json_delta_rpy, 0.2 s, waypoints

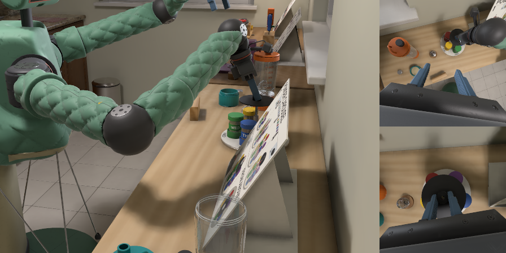R 776 -393 156, 39 -8 -92, -21 -98 0, 26. L 712 -170 404, 25 -33 -91, -80 -61 0, 61. Camera 306 -1674 575, 18 91 -36, 98 -20 0

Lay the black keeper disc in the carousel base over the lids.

{"right": {"position": {"x": 0.1, "y": -1.0, "z": -16.0}, "rotation": {"roll": 0.0, "pitch": 0.1, "yaw": 0.5}, "grip": 0.00}, "left": {"position": {"x": 0.1, "y": 0.3, "z": -0.1}}}
